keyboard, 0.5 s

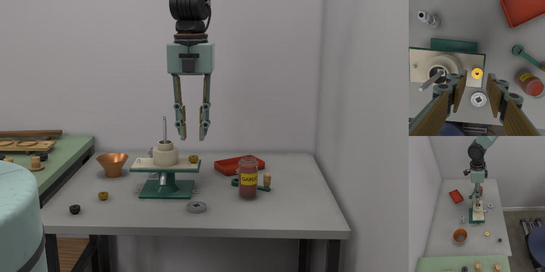R -37 329 1223, 0 100 0, 99 0 -11, 40. Base. Camera 512, 0 27 96, 100 1 0

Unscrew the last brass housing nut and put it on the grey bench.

> d1 f53 s1 e5
